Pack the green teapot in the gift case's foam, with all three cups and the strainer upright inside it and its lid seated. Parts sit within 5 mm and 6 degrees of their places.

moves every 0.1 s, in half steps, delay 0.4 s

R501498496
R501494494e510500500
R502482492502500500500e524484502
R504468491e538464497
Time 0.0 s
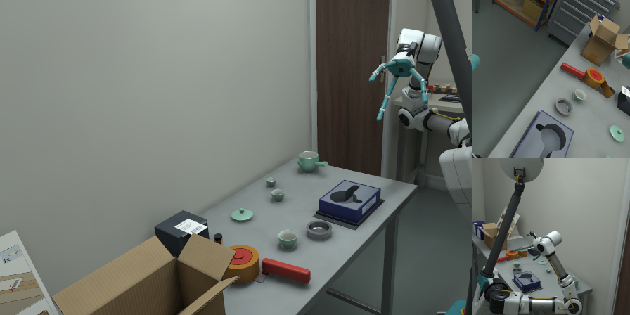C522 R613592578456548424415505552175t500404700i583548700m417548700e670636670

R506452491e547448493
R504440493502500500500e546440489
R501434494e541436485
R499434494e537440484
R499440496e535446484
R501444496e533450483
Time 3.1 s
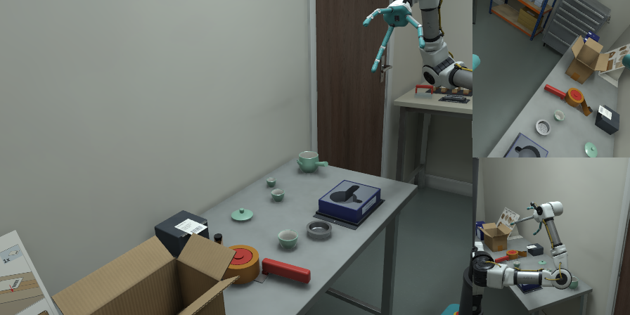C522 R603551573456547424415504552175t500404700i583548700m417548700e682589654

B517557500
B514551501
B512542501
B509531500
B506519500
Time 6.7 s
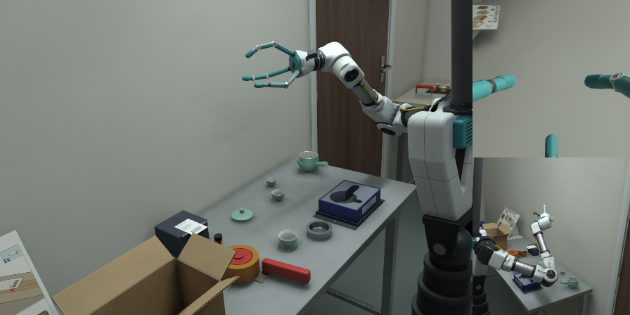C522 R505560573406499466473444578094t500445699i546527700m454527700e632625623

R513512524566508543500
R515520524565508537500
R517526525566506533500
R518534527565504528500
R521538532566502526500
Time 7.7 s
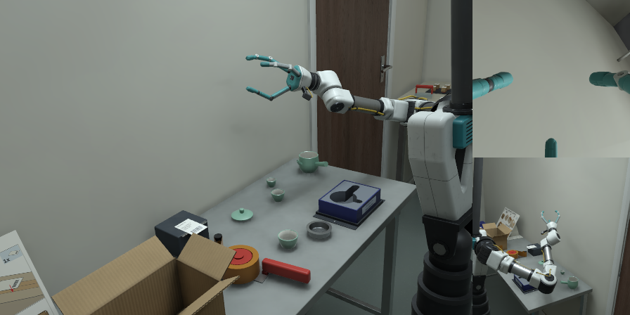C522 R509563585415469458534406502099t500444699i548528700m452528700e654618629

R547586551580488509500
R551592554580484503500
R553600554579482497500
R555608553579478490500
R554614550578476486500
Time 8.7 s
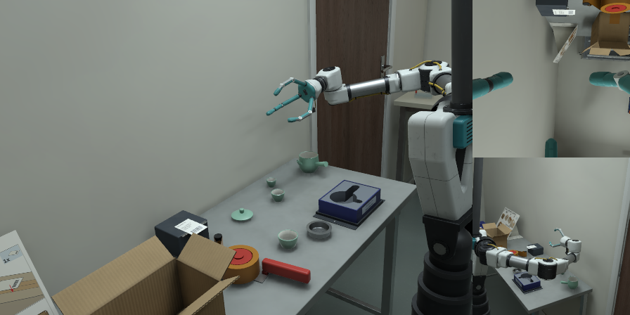C522 R529603606428521434555460427100t500444699i549528700m451528700e669589632

R546602563566474457500
R546590571565476454500
R546578579565478454500
R547560592567482455500
R546542596567484455500
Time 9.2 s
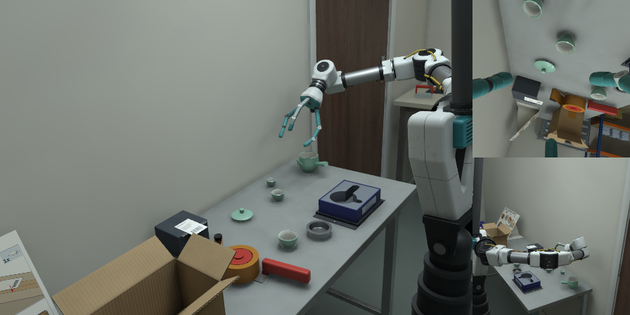C522 R541632618451567444565486426100t500444699i549528700m451528700e662577632

R540522588557488460500
R530508569545490470500e458492494
R519502542527494482500e479512501
R510498519e493518504
R503498505505500497500
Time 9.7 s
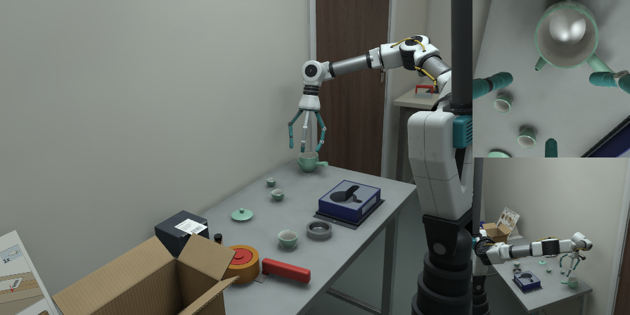C522 R554651640486597480574497432100t500444699i549528700m451528700e649565629

hold
hold
hold
hold
R499496494
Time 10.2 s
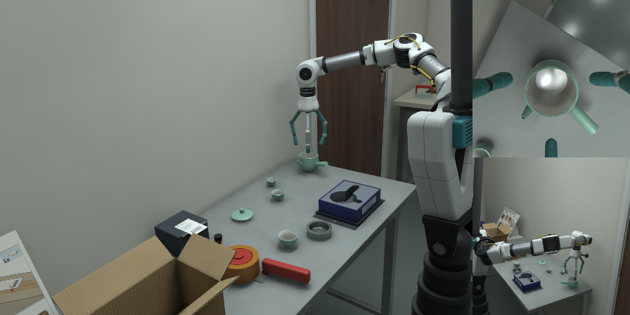C522 R559653651500600499576500436100t500444699i549528700m451528700e644564629

R498496491
hold
hold
hold
R501514496t500501500i499500500m501500500
R501532496t500503500i496498500m504498500
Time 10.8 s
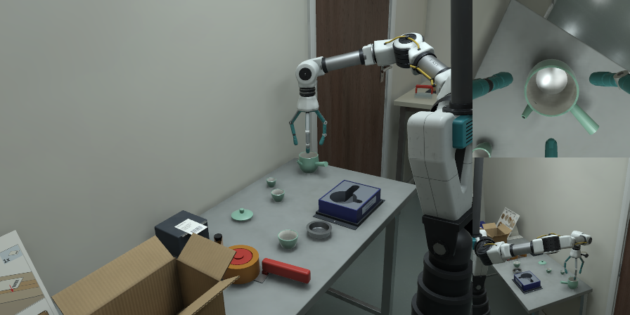C522 R559653651500600500576500435100t500444699i549528700m451528700e644564628

R501548496t500513500i485491499m515491499
R500550498t500503500i498498500m502498500
R501548496t500499500i502501500m498501500
R501544496i507504500m493504500
R501528496
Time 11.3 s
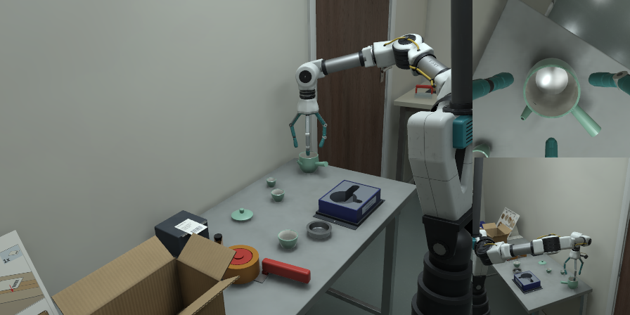C522 R559656650500600500576500436095t500446699i546527700m454527700e644565629

R501514496
hold
Rt500503500i497499500m503499500
Rt500505500i495498500m505498500
Rt500505500
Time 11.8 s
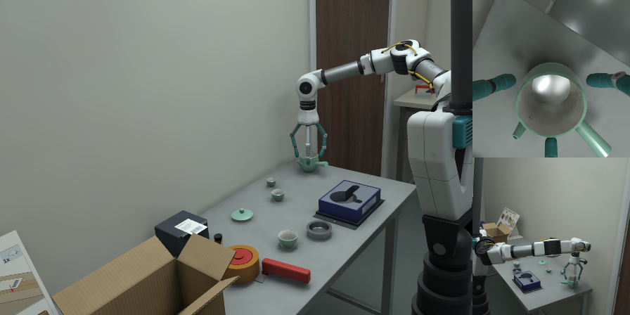C522 R559666650500600500576500435092t500448699i546526699m454526699e643570630

Rt500505500i496497500m504497500
Rt500505500i496497500m504497500
Rt500505500i496497500m504497500
Rt500505500i496498500m504498500
Rt500499500i499500500m504498500
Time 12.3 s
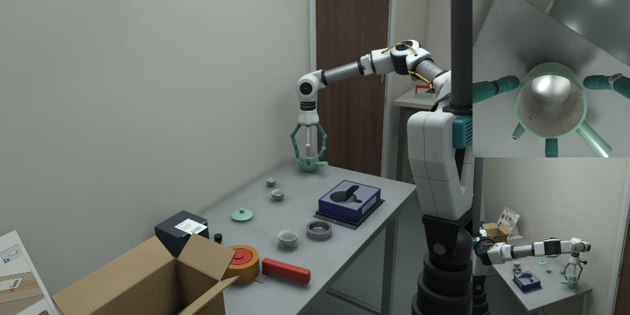C522 R559666650500600500576500435083t500452699i541524699m459524699e643570630

Rt500501500i499499500m501499500
Rt500511498i486491498m514492498
Rt500523496i472484494m527484494
Rt500530493i463479489m537479489
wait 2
R500468498500498500500i464478489
R502436492500496500500t500526495
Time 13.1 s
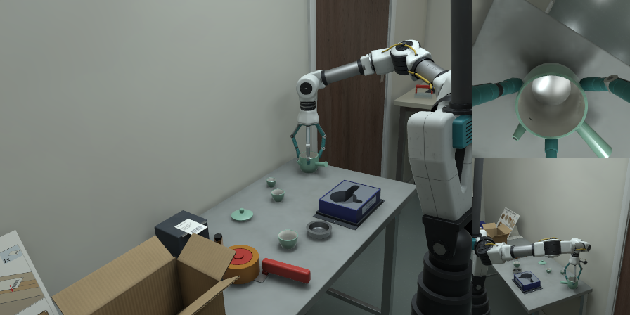C522 R559666650500600500576500435072t500458699i537522699m464521699e643570630

R503402472500482500500
R508390442500466500500e521450489
R513414413500446500500e529458491
R519446391500432500500e529468493
R521480382500424498500i463479489m537479489
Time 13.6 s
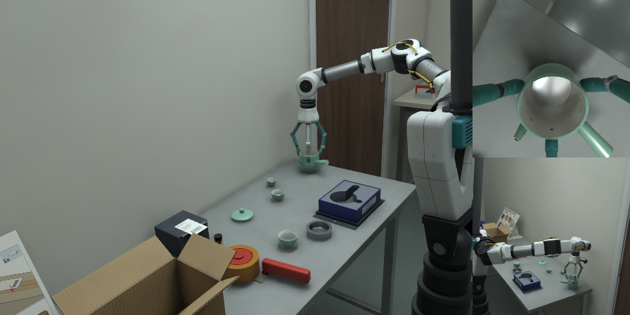C522 R559662650500600500577500436071t500459698i537522699m464521699e644568630

R519492379500420498500
R520496377500420498500
R520496377498420500500
R522496378498422500500
R522496378498422500500e495494497
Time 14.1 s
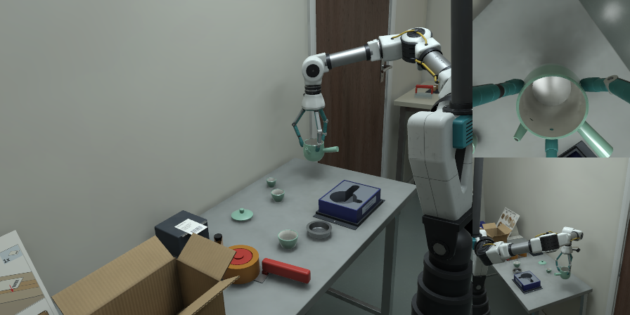C522 R562647633500600500596500471071t500459698i537522699m464521699e650559628

R520498375498422500500
R520496375498422500500
R520498375498422500500
R520498377500422500500
R520500377500424500500e459492492
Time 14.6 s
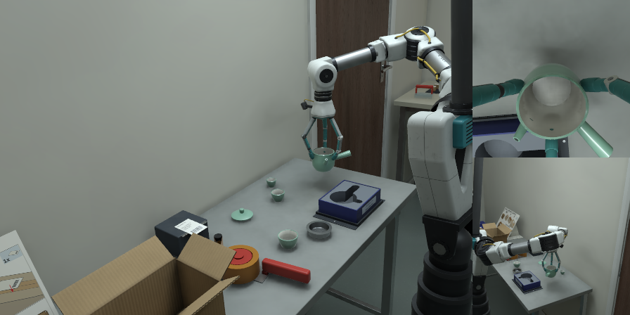C522 R566647609500600500597500524071t500459698i537522699m464521699e651558627

R520502377500432500500i462480489m537480489e451488488
R519506391498452500500e452488486
R516510411499474498500e457496491
R509506447498490500500e477498494
Re492502498
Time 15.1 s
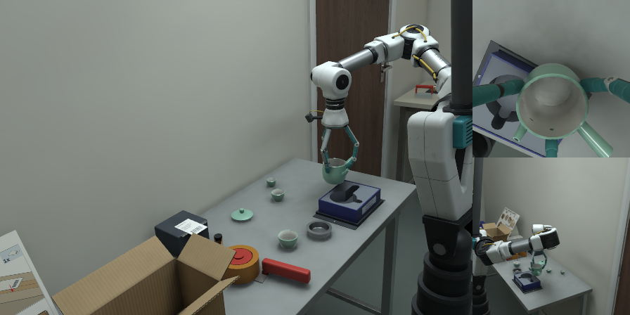C522 R570647583500600500567500574071t500459698i537522699m464521699e644556626

R502500492
Rm538480488
hold
hold
hold
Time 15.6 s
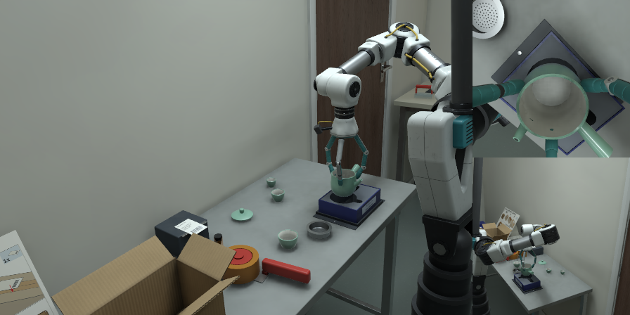C522 R573649564500600500543500590071t500460698i536523699m464521699e635554623

R500516498500494498500
R502538500500490498500
R502558500
R500562498
R501554496
R499538496
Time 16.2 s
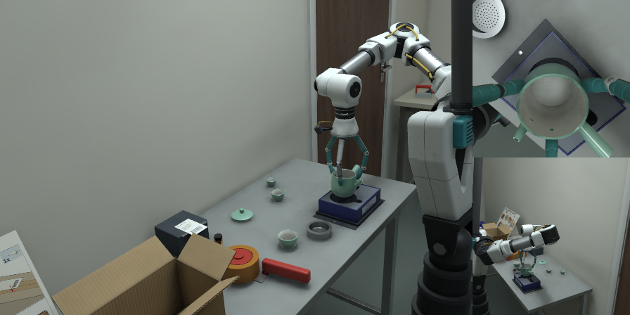C522 R574649564500600500543500590071t500460698i536523699m464521699e635554623

R500520498m539481488
hold
hold
hold
R499498498t500519497i471485493m529485493
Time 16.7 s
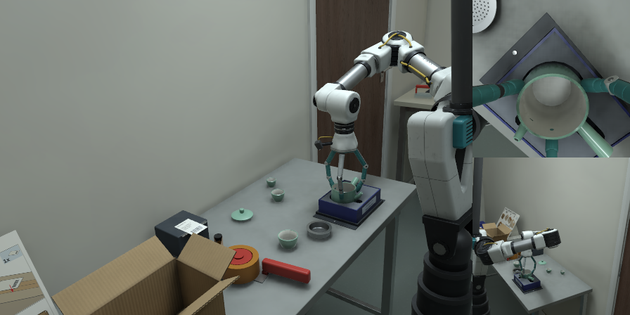C522 R574662564501600500539500592071t500460698i536523699m464521699e631561625

Rt500506499i490495498m510495498
Rt500499500i501500500m499500500
Rt500499500i501501500m499501500
Rt500498500i501501500m499501500
Rt500498500i502501500m499501500
Rt500495500i504502500m496502500
Rt500495501i503501500
Ri502500500m497501500
R501500496i500499500
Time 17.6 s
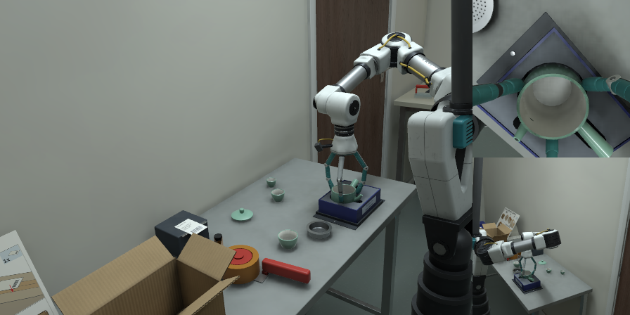C522 R574663564501600500540500592076t500457698i539524699m462523700e631562625

R501494496
R500472498501498502500
R496448501502496507500t500503500i498498500m502498500
R484446517513490524500t500508500i493496500m507495500e544466498
R471460534523482541500t500512500i490494500m510494500e557468502
